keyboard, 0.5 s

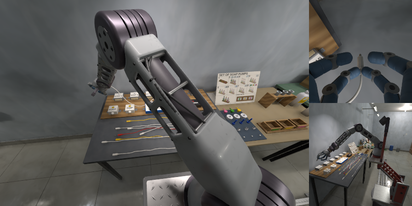R -415 454 615, -61 61 51, -69 -72 4, 22, tips 18 -19 131, 18 19 130, -18 9 146, -18 -8 146. Base. Head -6 45. Camera 692, 0 70 71, 100 0 0

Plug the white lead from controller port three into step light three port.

> a7 r6 w60 i11 q5 l14
